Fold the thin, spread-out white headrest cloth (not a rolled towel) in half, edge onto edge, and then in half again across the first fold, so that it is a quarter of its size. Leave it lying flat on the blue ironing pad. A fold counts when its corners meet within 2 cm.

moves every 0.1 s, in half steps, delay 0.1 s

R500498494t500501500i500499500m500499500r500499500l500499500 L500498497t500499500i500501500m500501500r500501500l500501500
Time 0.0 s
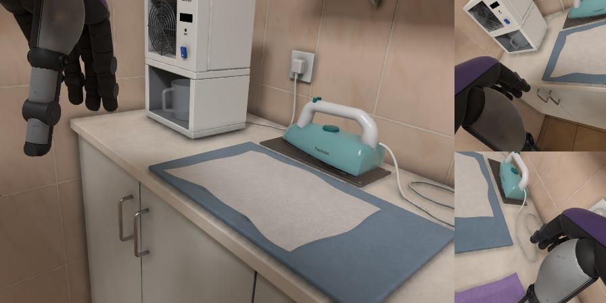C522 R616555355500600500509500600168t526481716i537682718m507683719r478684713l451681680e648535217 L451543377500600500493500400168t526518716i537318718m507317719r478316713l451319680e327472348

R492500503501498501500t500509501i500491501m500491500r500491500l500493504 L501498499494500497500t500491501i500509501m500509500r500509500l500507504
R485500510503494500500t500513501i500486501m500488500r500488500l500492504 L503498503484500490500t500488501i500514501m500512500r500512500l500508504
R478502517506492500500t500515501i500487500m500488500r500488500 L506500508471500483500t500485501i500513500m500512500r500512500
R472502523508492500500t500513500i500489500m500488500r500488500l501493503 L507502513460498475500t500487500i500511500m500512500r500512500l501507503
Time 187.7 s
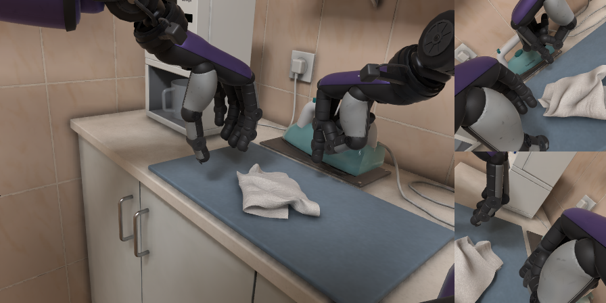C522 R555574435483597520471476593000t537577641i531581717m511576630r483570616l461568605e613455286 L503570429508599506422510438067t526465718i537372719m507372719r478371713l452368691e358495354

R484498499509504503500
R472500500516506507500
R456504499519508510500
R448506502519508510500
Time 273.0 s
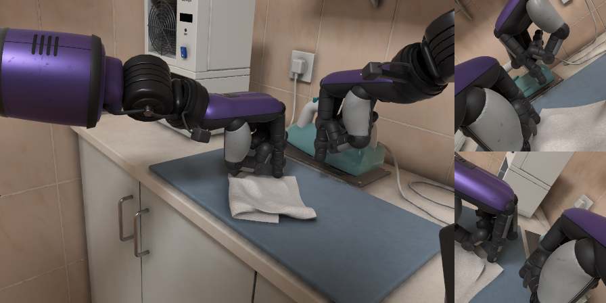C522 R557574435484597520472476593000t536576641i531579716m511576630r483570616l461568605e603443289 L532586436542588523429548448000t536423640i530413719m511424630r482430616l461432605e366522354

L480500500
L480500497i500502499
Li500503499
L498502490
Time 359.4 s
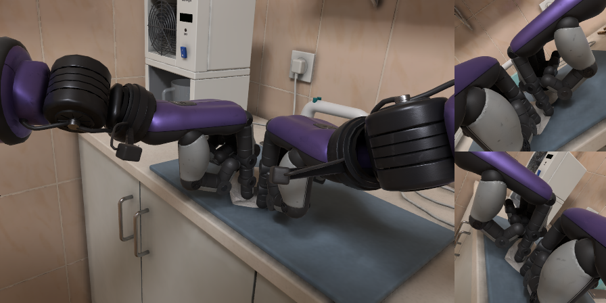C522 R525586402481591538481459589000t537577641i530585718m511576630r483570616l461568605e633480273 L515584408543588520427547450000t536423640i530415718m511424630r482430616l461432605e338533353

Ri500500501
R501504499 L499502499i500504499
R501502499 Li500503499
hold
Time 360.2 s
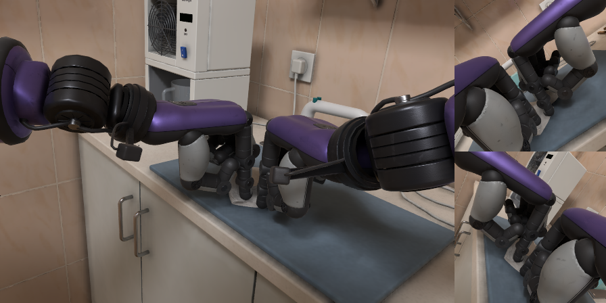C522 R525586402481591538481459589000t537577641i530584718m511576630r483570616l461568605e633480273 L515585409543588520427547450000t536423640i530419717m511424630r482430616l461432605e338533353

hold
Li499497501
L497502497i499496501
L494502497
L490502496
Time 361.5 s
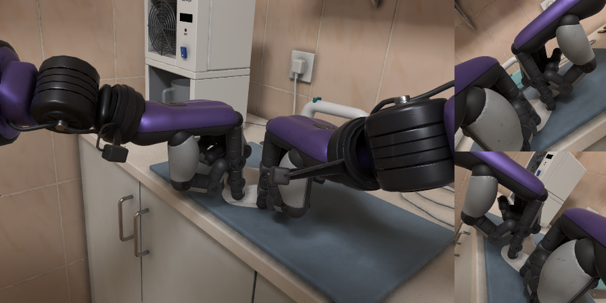C522 R525586402481591538481459589000t537577641i530582717m511576630r483570616l461568605e633480273 L510585408543588520428547450000t536423640i530417718m511424630r482430616l461432605e334534352

L490500496i498494502
L490502496
Li499495501
Li499499500
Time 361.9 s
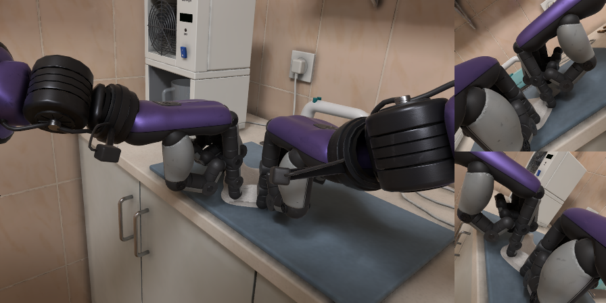C522 R525586402481591538481459589000t537577641i530584718m511576630r483570616l461568605e633480273 L508585408543588521428547450000t536423640i529411719m511424630r482430616l461432605e332534352

Li500501500
hold
Li500503499
L500502497i500504499
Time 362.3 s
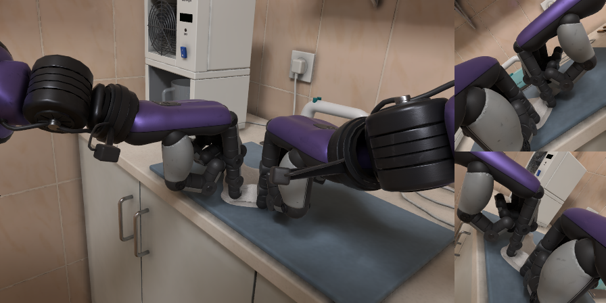C522 R525586402481591538481459589000t537577641i530584718m511576630r483570616l461568605e633480273 L508585408543588520427547450000t536423640i529412719m511424630r482430616l461432605e332533352

L497502497i500504499
L493502496i500504499
Ri500501500 L490502496
L490502496i500503499
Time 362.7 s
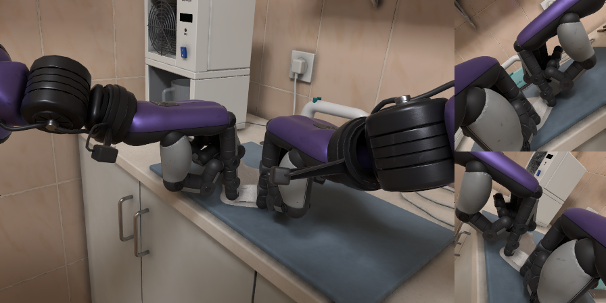C522 R525586402481591538481459589000t537577641i530584718m511576630r483570616l461568605e633480273 L507585408543588520427547450000t536423640i530415718m511424630r482430616l461432605e331533352

L491502494
Ri499503501 L491502494
L489502495
L489502495i500502499
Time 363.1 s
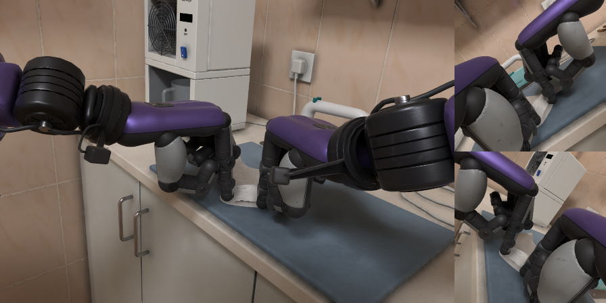C522 R525586402481591538481459589000t537577641i530583718m511576630r483570616l461568605e633480273 L505585407543588521428547450000t536423640i530417718m511424630r482430616l461432605e329534352

L490502496
L491502494
L493502496
hold
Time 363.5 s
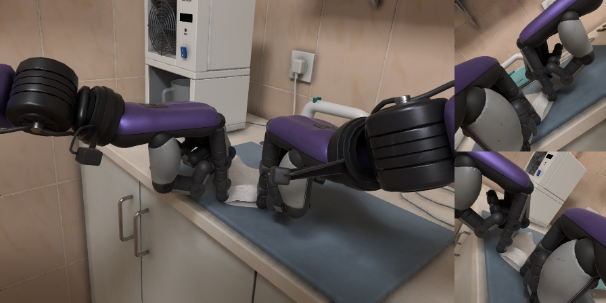C522 R525586402481591538481459589000t537577641i530584718m511576630r483570616l461568605e633480273 L503586407543588521428547450000t536423640i530416718m511424630r482430616l461432605e327534351

hold
hold
hold
Li500503499
Ri499501500 L500488497i500504498
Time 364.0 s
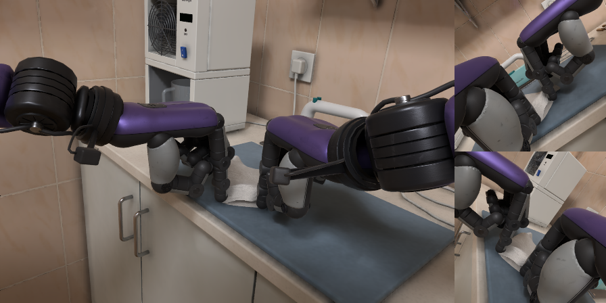C522 R525586402481591538481459589000t537577641i530584718m511576630r483570616l461568605e633480273 L503586407543588520427547450000t536423640i530417718m511424630r482430616l461432605e326534351

L500466497501500501500i501505498
L503446508i501505498
L509442537i501508497
Ri499503501 L514450566i500500501
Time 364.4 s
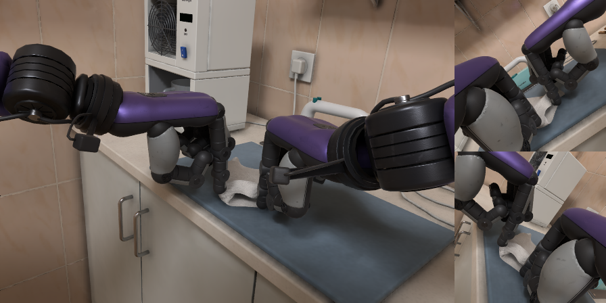C522 R525586402481591538481459589000t537577641i530583718m511576630r483570616l461568605e633480273 L503580408543588521428547450000t536423640i531422716m511424630r482430616l461432605e326530352

L515468587i499496502
R500504497 L517478597500498500500i499493503
R500506497 L519486602497492500500i499494502
L520490594493486504500
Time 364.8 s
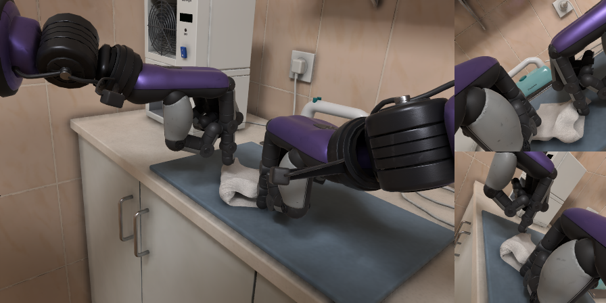C522 R525586402481591538481459589000t537577641i530584718m511576630r483570616l461568605e633480273 L506573425541589519426545450000t536423640i531419717m511424630r482430616l461432605e335515355

R501504499 L518492576489480509500
L515490556486474512500
L512494542485472513500
L510496532485472516500
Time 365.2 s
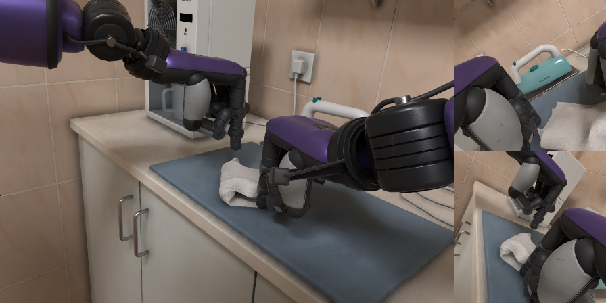C522 R525586402481591538481459589000t537577641i530584718m511576630r483570616l461568605e633480273 L510572442533594511429533437000t536423640i531419717m511424630r482430616l461432605e353506355

L510496524485472516500
L510496518485472516500
L507498515483474517500
L506498511485476516500
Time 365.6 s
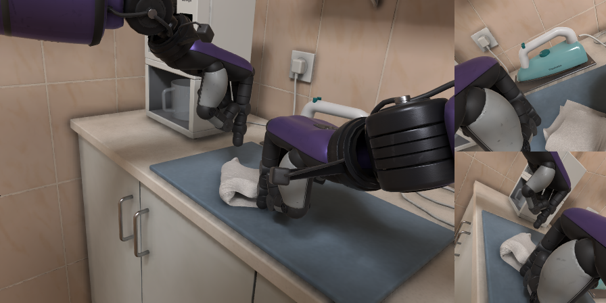C522 R525586402481591538481459589000t537577641i530584718m511576630r483570616l461568605e633480273 L511572447521598500440513421000t536423640i531419717m511424630r482430616l461432605e371501353

L506500506486478514500
L503500503489480514500
L500500497492484511500
L497500492496488510500
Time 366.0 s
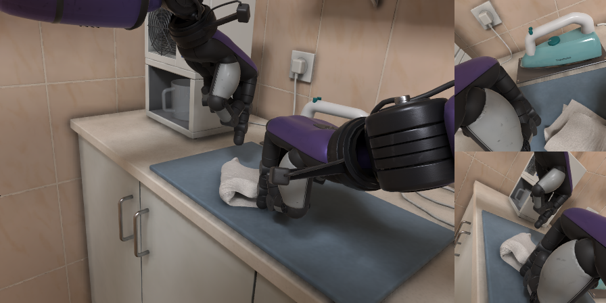C522 R525586402481591538481459589000t537577641i530584718m511576630r483570616l461568605e633480273 L512572449512599488453495412000t536423640i531419717m511424630r482430616l461432605e393499347

hold
Ri500501500
L496500493503500500500
hold
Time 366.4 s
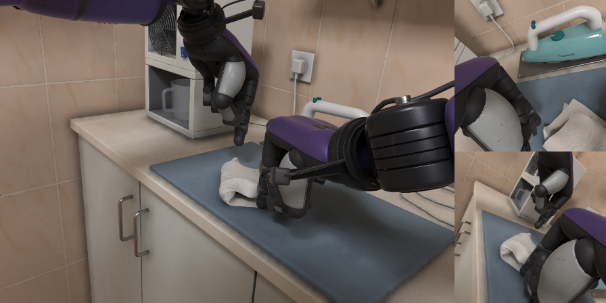C522 R525586402481591538481459589000t537577641i530584718m511576630r483570616l461568605e633480273 L512573449508599485458490410000t536423640i531419717m511424630r482430616l461432605e401499343

Ri499503501 L496498490
R500490494
R501472487
R511454483i500501500
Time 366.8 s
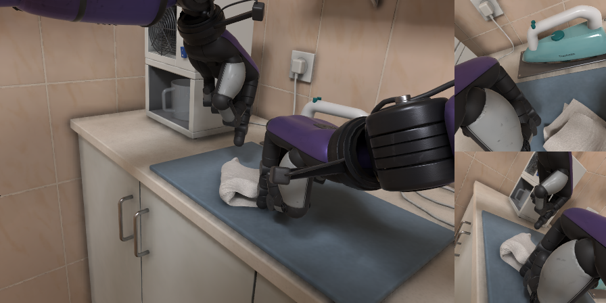C522 R525586402481591538481459589000t537577641i530584718m511576630r483570616l461568605e633480273 L512573449508599486458490410000t536423640i531419717m511424630r482430616l461432605e401499343

R535442481i500499500
R562444488
R582460502499498499500
R584478511
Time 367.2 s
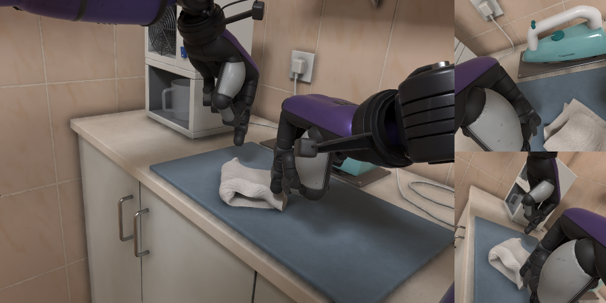C522 R532575399481590539481458589000t537577641i530583718m511576630r483570616l461568605e637475262 L512573449508599485457490410000t536423640i531419717m511424630r482430616l461432605e402499343

R567488512
R544494506
R521496501
hold
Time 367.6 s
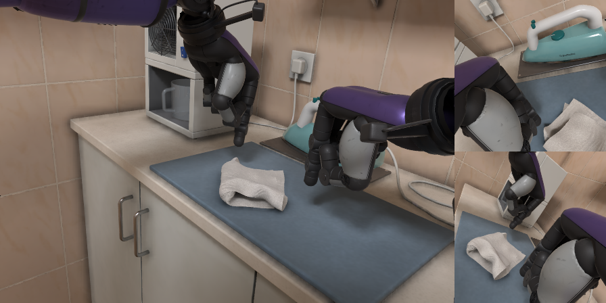C522 R546572401480590538480458589000t537577641i530584718m511576630r483570616l461568605e639474253 L512573449508599485458490410000t536423640i531419717m511424630r482430616l461432605e401499343

hold
hold
hold
hold
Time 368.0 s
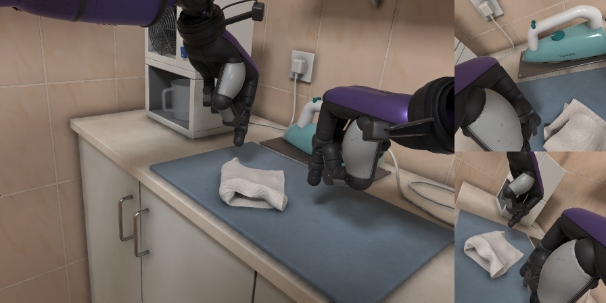C522 R547572401481591538480459589000t537577641i530584718m511576630r483570616l461568605e639473253 L512573449508599486458490410000t536423640i531419717m511424630r482430616l461432605e401499343

R503496497
hold
R503496497
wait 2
R500496523
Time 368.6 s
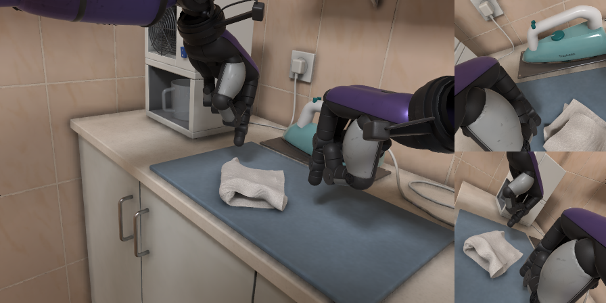C522 R547572401481591538480459589000t537577641i530584718m511576630r483570616l461568605e639473253 L512573449508599486458490410000t536423640i531419717m511424630r482430616l461432605e401499343

R501498548
R497502572
R493500585
R489500589501502501500
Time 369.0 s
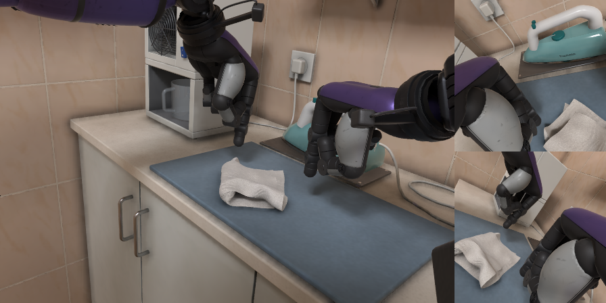C522 R547573414481591536480460589000t537577641i530584718m511576630r483570616l461568605e635470262 L512573449509599486458491410000t536423640i531419717m511424630r482430616l461432605e400499344

R482502588
R477512584
R473522580e460554595
R477536561e473570580
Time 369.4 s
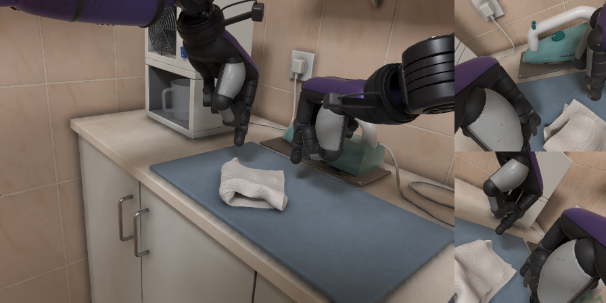C522 R543575433481592534480462590000t537577641i530584718m511576630r483570616l461568605e624466280 L512573449509599486458491410000t536423640i531419717m511424630r482430616l461432605e400499344

R481542540e487578560
R488536516e499580541
R494526503e506570525
R499514496507502501500e506554517
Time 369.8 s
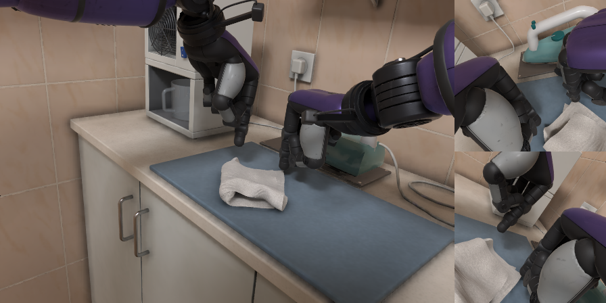C522 R540584441482592535480461590000t537577641i530584718m511576630r483570616l461568605e619473290 L512573449509599486458491410000t536423640i531419717m511424630r482430616l461432605e400499344

Re500540517
hold
hold
hold
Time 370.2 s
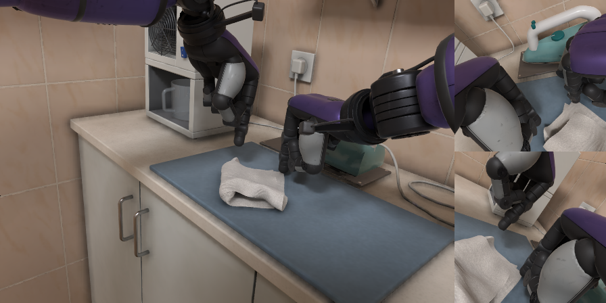C522 R540585441482591538481459589000t537577641i530584718m511576630r483570616l461568605e622479290 L512573449508599486458490410000t536423640i531419717m511424630r482430616l461432605e401499343

hold
R499498499
R497496497
hold
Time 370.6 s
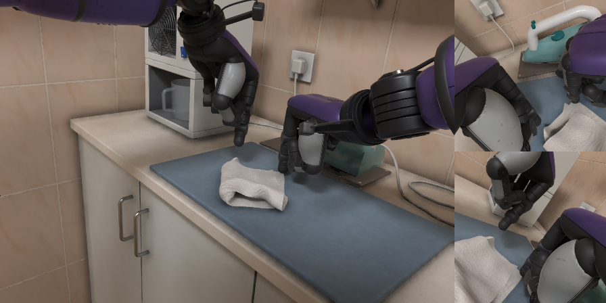C522 R540585441481591538481459589000t537577641i530584718m511576630r483570616l461568605e622479290 L512573449508599486458490410000t536423640i531419717m511424630r482430616l461432605e401499343

hold
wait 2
R499500499
R499502499
R500504497
